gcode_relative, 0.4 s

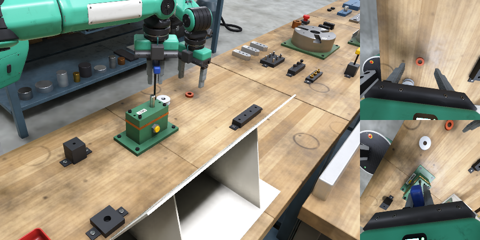R 590 197 161, 0 0 -100, 80 60 0, 17. L 604 419 67, 0 0 -100, 97 -23 0, 80. Camera 984 -468 580, -34 74 -58, 88 46 7

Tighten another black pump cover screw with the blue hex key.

T1 G91 G1 X0.5 Y0.4 Z3.8 A0.1 B0.4 C-26.0 S0.0
